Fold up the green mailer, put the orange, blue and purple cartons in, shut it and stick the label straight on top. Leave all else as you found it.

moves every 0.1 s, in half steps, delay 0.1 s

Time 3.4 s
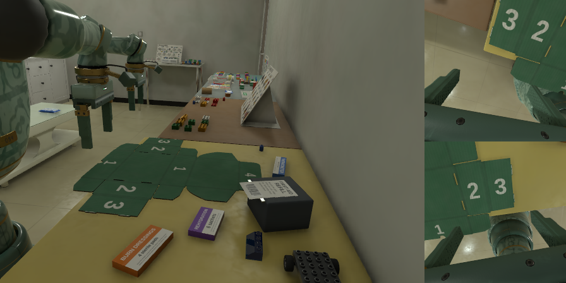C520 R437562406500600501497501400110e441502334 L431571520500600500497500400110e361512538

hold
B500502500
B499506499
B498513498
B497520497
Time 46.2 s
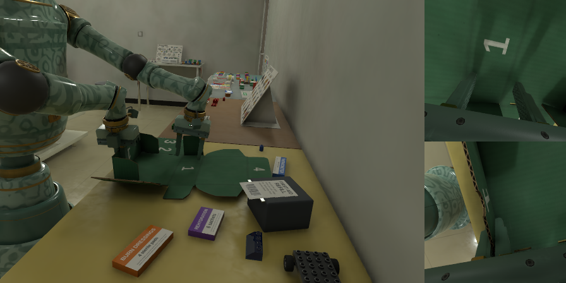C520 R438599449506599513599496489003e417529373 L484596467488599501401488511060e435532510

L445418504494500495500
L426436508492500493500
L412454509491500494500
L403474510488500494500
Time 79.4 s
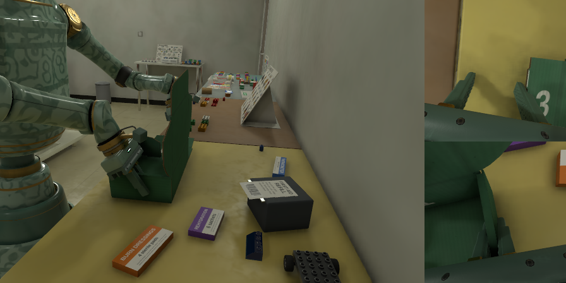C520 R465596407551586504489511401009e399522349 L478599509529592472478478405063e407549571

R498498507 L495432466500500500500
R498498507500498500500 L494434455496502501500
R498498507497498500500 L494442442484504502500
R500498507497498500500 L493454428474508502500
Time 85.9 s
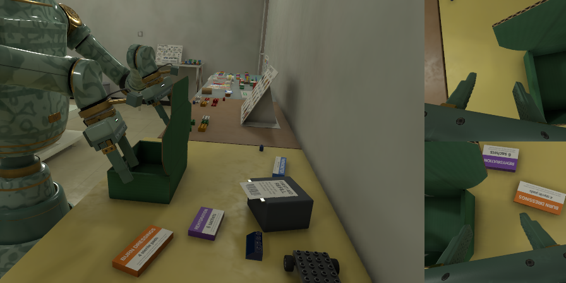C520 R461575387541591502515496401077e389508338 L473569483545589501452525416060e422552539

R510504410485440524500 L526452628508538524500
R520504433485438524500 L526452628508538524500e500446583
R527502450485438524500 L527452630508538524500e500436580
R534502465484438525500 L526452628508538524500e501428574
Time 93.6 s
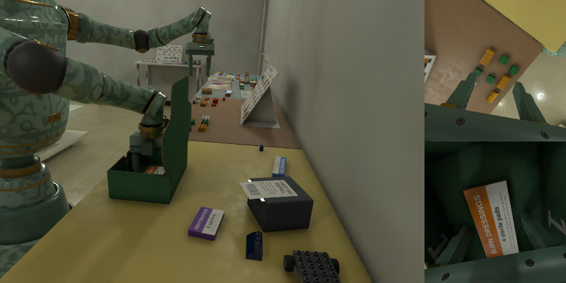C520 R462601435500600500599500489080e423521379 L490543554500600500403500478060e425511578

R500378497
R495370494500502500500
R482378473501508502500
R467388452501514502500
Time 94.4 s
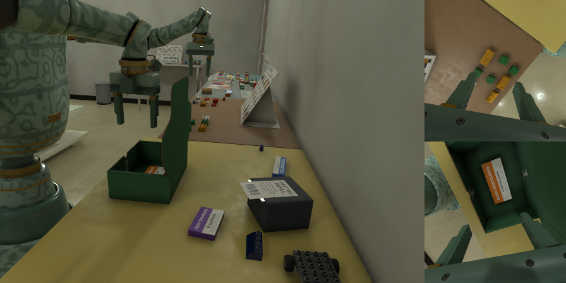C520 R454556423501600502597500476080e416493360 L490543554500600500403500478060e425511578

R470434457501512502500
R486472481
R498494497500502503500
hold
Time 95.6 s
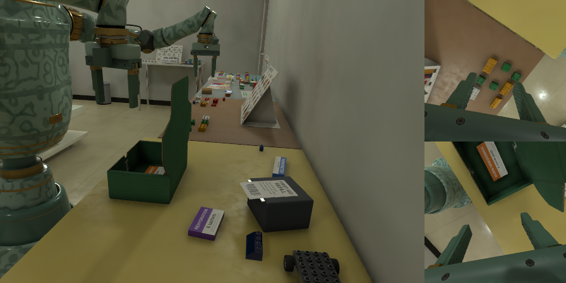C520 R448542407500600503593501463080e405485347 L497543546500600500402500482060e433511573

B521491456
B522491453
B523490450
B524491450
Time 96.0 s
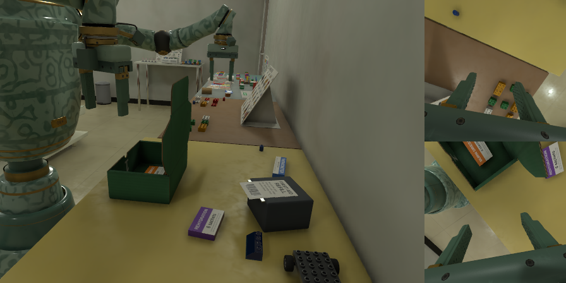C520 R448542390500600503588501452080e397485336 L513543521500600500400500495060e454511556

B524491452
B522491454
B520492458
B517493463
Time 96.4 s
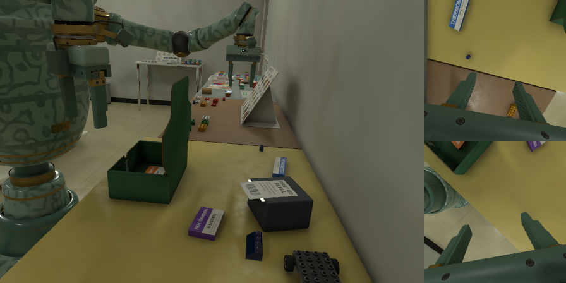C520 R445542371501600503580501440080e387485324 L528543491500600500400500509060e474511534

B514494469
B511496477
B508498485
hold
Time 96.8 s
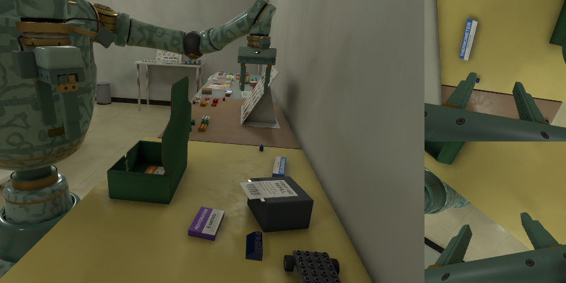C520 R441542358501600503574501432080e379485318 L535543470500600500402500519060e486511518

hold
hold
hold
hold
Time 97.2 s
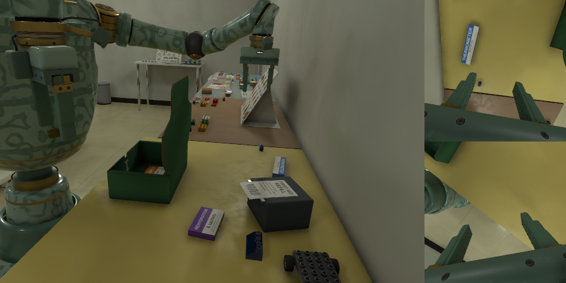C520 R441542357501600503573501432080e378485317 L536543468500600500402500520060e487511516

hold
R498506501e502508499 L498506501e501498504
R500518500e505522496 L500520500e504502509
R500534500e505536494 L500534500e507514512
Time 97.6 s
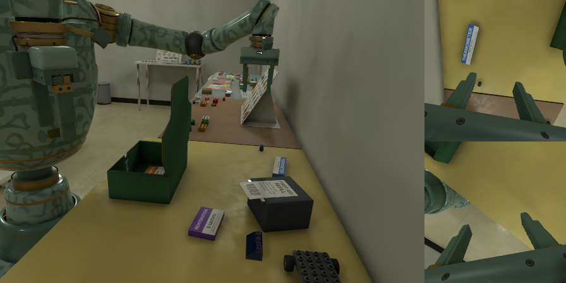C520 R441543357501600503573501432080e378485317 L536544468500600500402500520060e487511517

R502546499501500502500e507546492 L502546499501500502500e507526512
R500554500e508552491 L502554499e507532512
R498554501e507552490 L500552500e507538512
R498548501e507550490 L498548501e507540512
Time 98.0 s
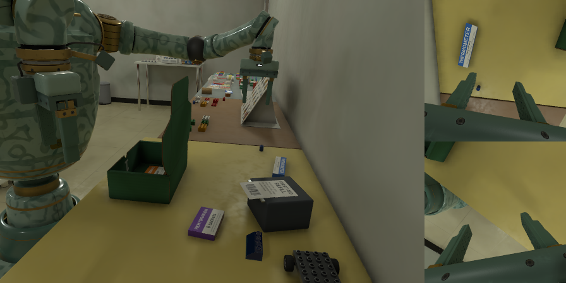C520 R441553357501600503573502432080e380494315 L537554468500600501402500520060e489516519

R500542500e507546490 L498542501e507538510
R500540500e507544490 L500540500e509536508
R500540500e507544490 L500542500e509538508
R498544501e509548488 L498544501e507540510
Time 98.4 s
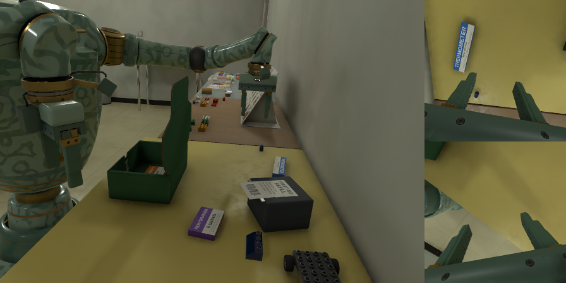C520 R441562357501600503573502432080e381505313 L537563468500600501402500520060e490524521

R498542501e507544490 L498542501e507540510
R498540501e507542490 L498540501e507538510
R498540501e509544488 L497540500e507538510
R498532501e507540490 L498532501e507534510
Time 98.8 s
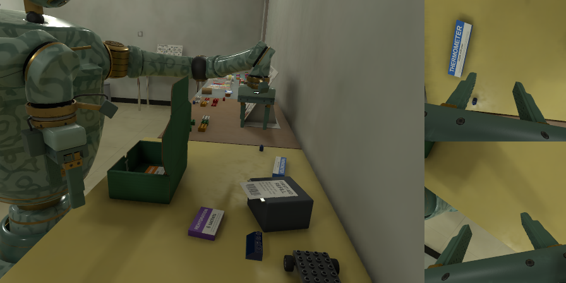C520 R441572357501600503573502432080e383514311 L537573468500600501402500520060e492533523

R498520501e504528492 L498516501499500498500e506524508
R497504500499500498500
hold
hold
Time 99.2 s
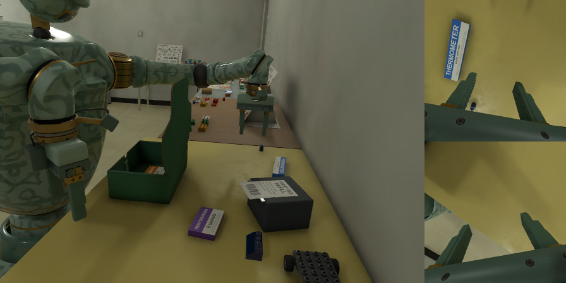C520 R441577357501600503573501432080e384520309 L536577468501600500402501520060e493538525

hold
hold
R550502510500492500500 L522500496500502500497
R599502518502484499500 L546502491500504500500
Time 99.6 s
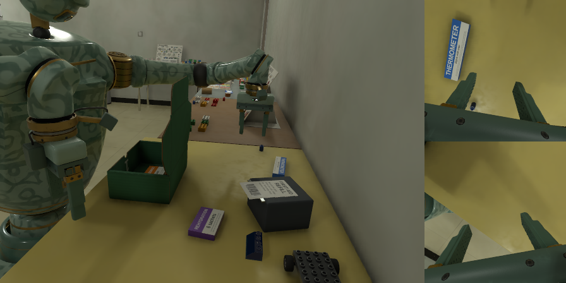C520 R441576357501600503573501432080e384520309 L536577468501600500402500520060e493538525

R624506522502480499500 L560506487500506503500
R623504520502480496500 L558504487500508500500
R621502522502480496500 L550504487499506498500
R620502523502478496500 L546512491499504498500
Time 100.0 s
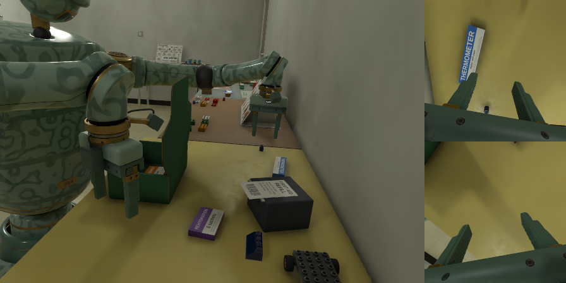C520 R464577361501600505581502442080e403522317 L547578465499600500403499524057e497539515

R620504527502478496500 L544520492500504500500
R616504535502478496500 L538522491502504499500
R603502558501476494500 L531524492502504499500
R583504578501474494500 L526528495
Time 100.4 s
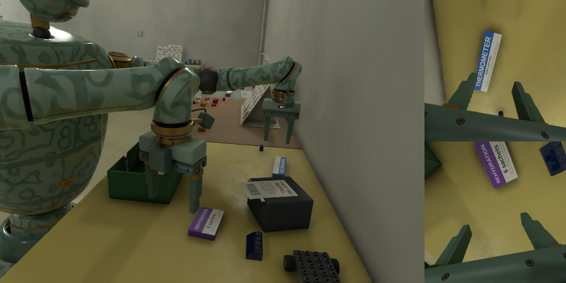C520 R489578366501600507589502455080e422526333 L557582463499600500404499527057e500540506

R554522585502476496500 L516534498499502498500
R529544578502480496500 L507540500
R512566549 L502542499
R503576518 L499540498
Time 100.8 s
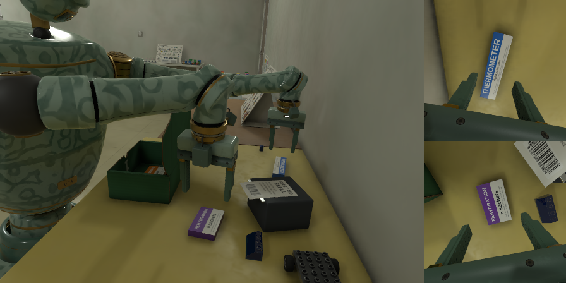C520 R502583383501600509596501471080e434531350 L561589463499600500404499529057e500543501

R500552503 L499524498
R498518501499498498500 L500508500
L498498501
R497498500500500500500
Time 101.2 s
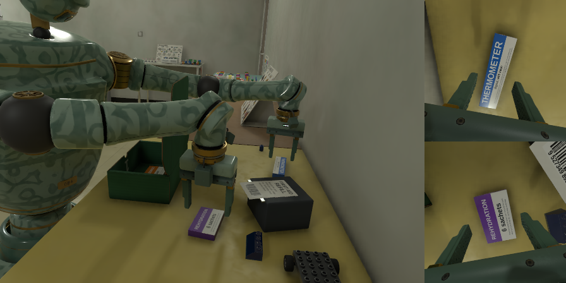C520 R502593385502600509596500473080e434538351 L561595462500600500404500529057e500546501

R499500498
R499502498 L498502501
R500516500 L498516501
R501534502 L498532501
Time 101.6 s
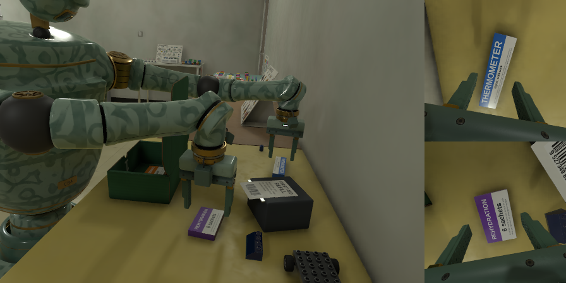C520 R502593385502600509596500473080e434538351 L561595462500600500404500529057e500546501

R501542502500498500500 L498542501
R501540502 L498540501
R500524500 L497524502
hold
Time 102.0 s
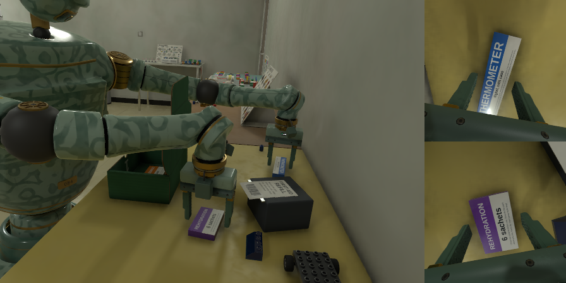C520 R503601385502600509596501474080e434543353 L561603463500600500404500529057e499550501

hold
hold
R500498500500500500475 L500498500500500500476
hold
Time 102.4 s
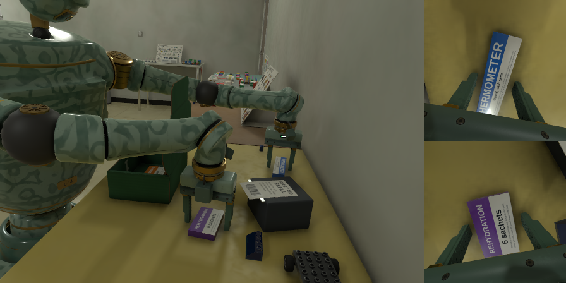C520 R503603385502600509597500474080e434543353 L560604463500600500404500529057e499550501

R498498501
hold
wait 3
R498496501 L498496501
R498484501 L498486501
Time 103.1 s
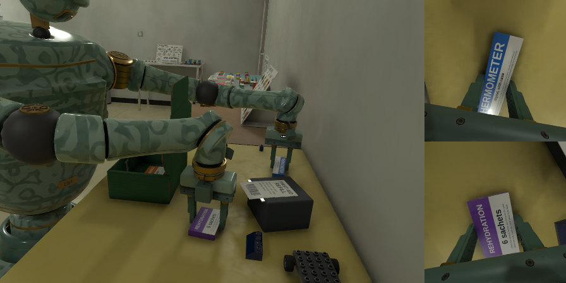C520 R503603385502600509597500474057e434543353 L561604463500600500404500529035e499550501

R500436500 L498448501
R498390497e500432487 L497408500
R487384482500502500500 L488388501500502500500
R476406461500504500500 L473396500
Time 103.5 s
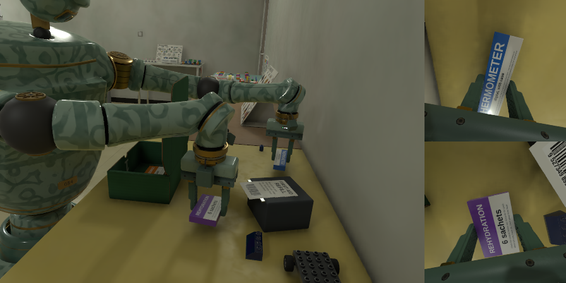C520 R503590385502600509597500474057e435536352 L561594463500600500404500529035e500546502

R456446425500506500500 L443428500500506500500
R434480399500506500500 L410462503500510500500
R412498393501508502500 L390488503501512502500
R398500404501510502500 L384498502500512503500
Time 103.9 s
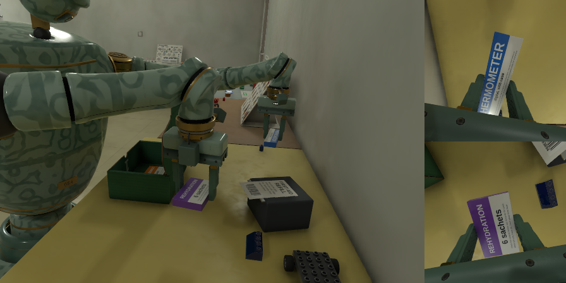C520 R494578371503600508596499470057e426528337 L549578463501600500406501533035e498540512

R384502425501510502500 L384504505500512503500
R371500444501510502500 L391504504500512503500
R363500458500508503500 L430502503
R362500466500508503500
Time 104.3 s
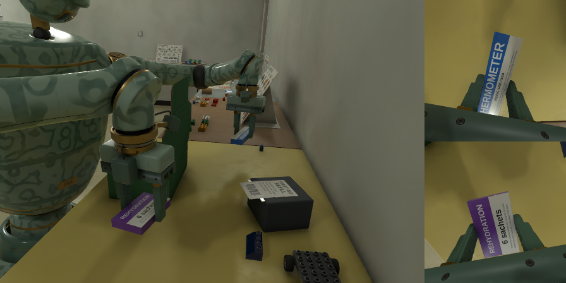C520 R471578355504600508593499464057e404529317 L526578464501600500409501541035e492539527

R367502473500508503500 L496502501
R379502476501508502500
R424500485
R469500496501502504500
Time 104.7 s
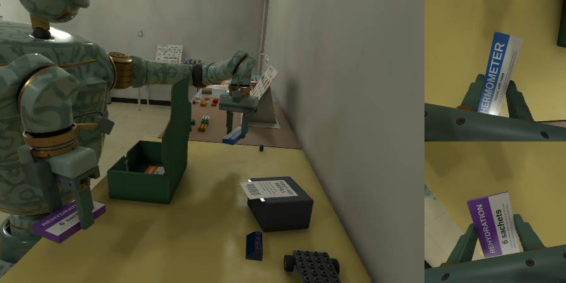C520 R444578348505600508591499458057e379528307 L523578464500600500409500542035e491539528

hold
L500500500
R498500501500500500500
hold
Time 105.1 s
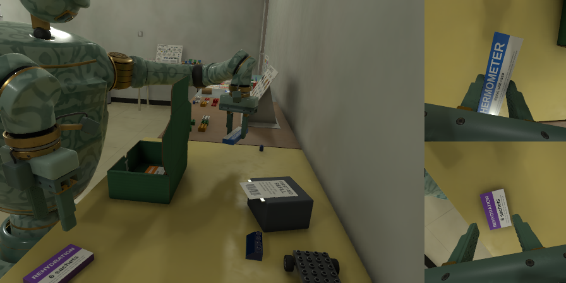C520 R440578348503600508590500457055e376528306 L523578464499600500409500542035e491539528

hold
R499524498494498502525
R499550496488496504500
R499564496488496504500
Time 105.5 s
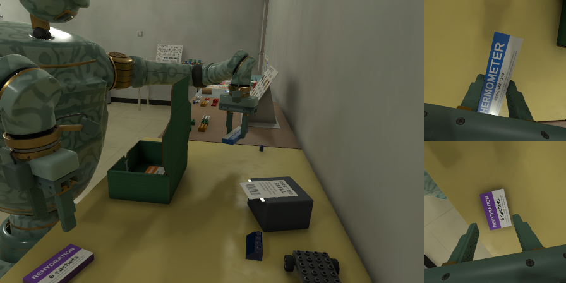C520 R440580348503600506591500458056e376529306 L523578464500600500409500542035e491539528

R498564497491498504500
R497560500
R497556500
R497552500
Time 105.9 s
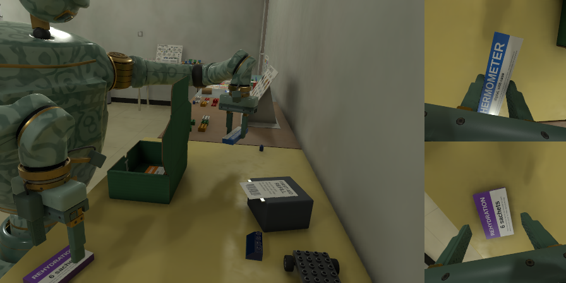C520 R440593347500600500591500460080e379535307 L523578464500600500409500542035e491539528

R498544501
R500526500
R500508500
hold
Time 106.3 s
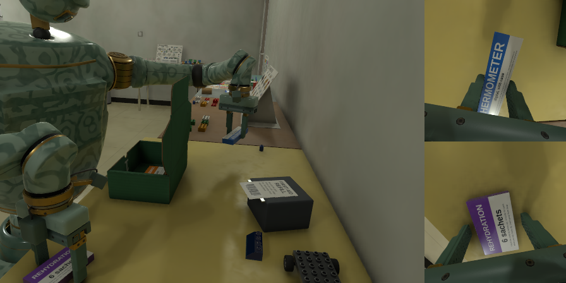C520 R440603347500600500591500459080e379540307 L523578464500600500409500542035e491539528

hold
R498498501500500500475
hold
hold
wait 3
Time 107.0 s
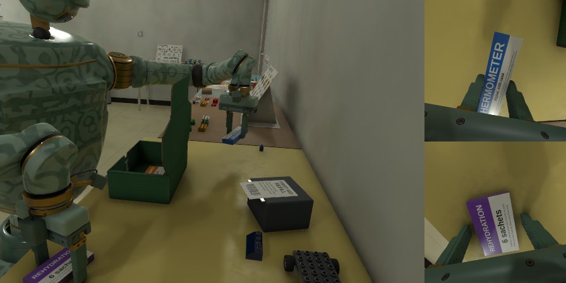C520 R440603347500600500591500459073e379540307 L523578464500600500409500542035e491539528

hold
hold
R500498500500500500497
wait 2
R498496501
R498474501
R500438500
